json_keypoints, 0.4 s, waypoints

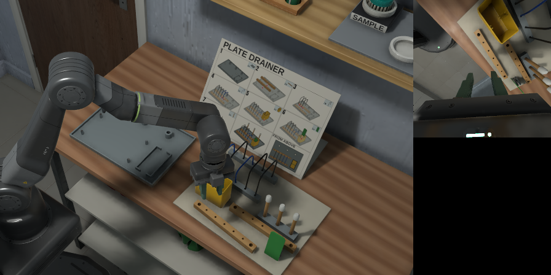R 376 -457 193, -6 -7 -100, 81 -59 -1, 36. Base. Camera -339 -870 1429, 54 33 -77, 56 -83 4
{"arm": {"points": [383.9, -449.0, 312.2, 353.8, -440.3, 193.0, 399.1, -473.5, 192.4]}, "base": [0.0, 0.0, 0.000]}

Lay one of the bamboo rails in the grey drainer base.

{"arm": {"points": [400.4, -502.7, 211.9, 367.3, -532.8, 97.4, 419.7, -542.2, 97.2]}, "base": [-0.1, 0.2, 0.000]}
